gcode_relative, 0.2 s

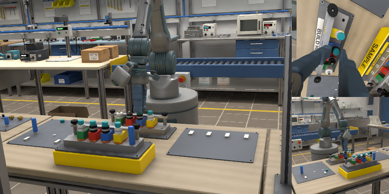R 466 -42 102, 21 -4 -98, 97 -15 21, 27. Base. Camera 1765 273 496, -95 -20 -25, -19 98 -6

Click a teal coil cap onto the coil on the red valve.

G91 G1 X5.1 Y-13.0 Z13.5 A0.0 B-0.1 C0.2 S26.6
